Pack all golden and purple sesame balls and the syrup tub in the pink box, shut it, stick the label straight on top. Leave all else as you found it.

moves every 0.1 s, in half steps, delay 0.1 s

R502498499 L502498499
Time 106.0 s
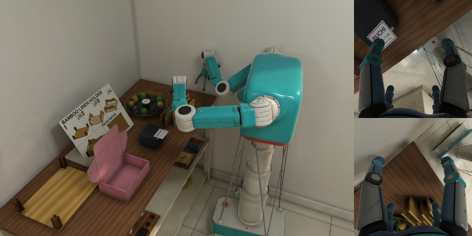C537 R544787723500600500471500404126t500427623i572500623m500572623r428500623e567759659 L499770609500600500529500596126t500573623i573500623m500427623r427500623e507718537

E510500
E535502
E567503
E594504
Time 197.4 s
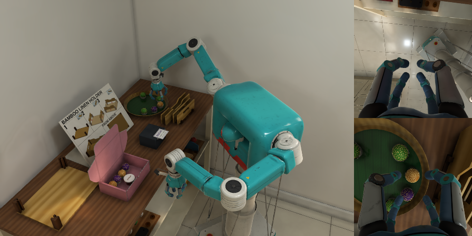C537 R466794697509598515544510411064t500462623i538500623m500539623r461500623e524704689 L494793495500600500456500590026t500520623i519500623m500481623r481500623e548737447

R504546501t500506499i492500499m500492499r508500499
R505564502t500502500i498500500m500498500r502500500
R504566505t500505499i493500499m500493499r507500499
R504554505t500500501i501500500m500501500r499500500
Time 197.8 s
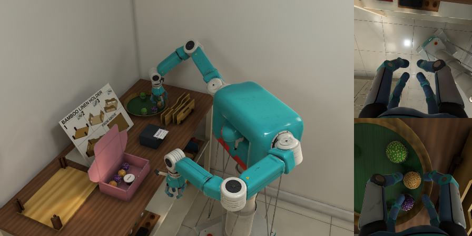C537 R467805698509598515544510411056t500465623i534500623m500534623r466500623e521707689 L494793495500600500456500590026t500520623i519500623m500481623r481500623e548737447

R504538505m500501500r499500500
R503520503t500498500
R503504501
hold
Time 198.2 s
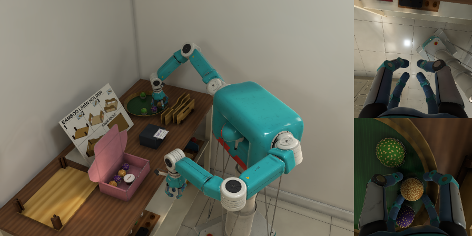C537 R467812698509599515544510411056t500465623i535500623m500534623r466500623e517711688 L494793495500600500456500590026t500520623i519500623m500481623r481500623e548737447

hold
Rt500504500i497500500m500496500r504500500
Rt500512500i489500500m500488500r512500500
hold
Rt500505500m500493500r504500500
Rt500504499i495500499m500494498r506500498
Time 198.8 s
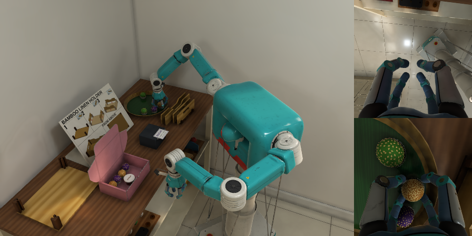C537 R467812698509598515544510411039t500474623i527500623m500527623r474500623e517710688 L494793495500600500456500590026t500520623i519500623m500481623r481500623e548737447

Rt500506498i494500498m500492497r508500497
hold
hold
Ri496500499r505500499
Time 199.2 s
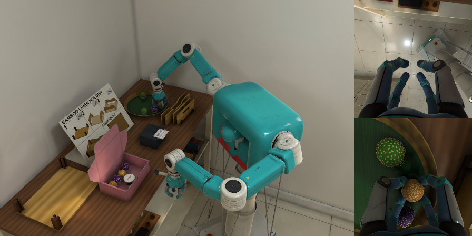C537 R467812698509599515544510411031t500477622i523500622m500522622r478500622e517710688 L494793495500600500456500590026t500520623i519500623m500481623r481500623e548737447

hold
hold
Rt500503499i496500499
R503490501
